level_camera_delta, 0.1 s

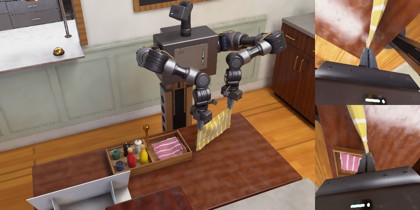R 178 1095 1343, 0 100 0, 69 0 -73, 2. L 368 1095 1523, 0 100 0, -69 0 73, 2. Base. Camera 1272, -3 57 82, 100 4 0

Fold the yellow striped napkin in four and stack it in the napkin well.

R492500504500493500502 L479500515500493500501 B500500500
